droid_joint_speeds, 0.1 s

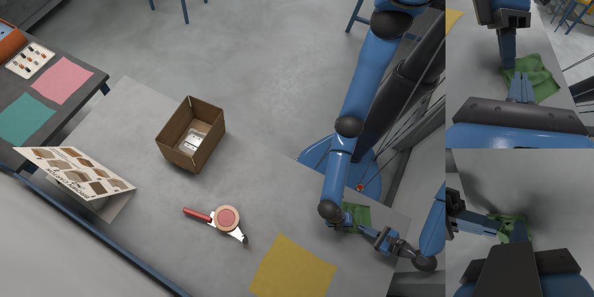R joints -13 31 47 33 -82 -16, 553 15 19, -16 52 -84, 34 -77 -54, 0. L joints 5 32 36 54 -93 67, 534 70 39, -20 -83 -52, -98 19 8, 3. Torso joints 756. Base. Camera 962 -274 1239, -35 -25 -90, -50 86 -5

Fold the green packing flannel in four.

[0.00, 0.00, -0.01, 0.00, 0.00, 0.00, 1.00, 0.07, -0.25, 0.42, 0.07, 0.03, 0.23, 0.94, 0.000, 0.000, 0.000, 0.00]
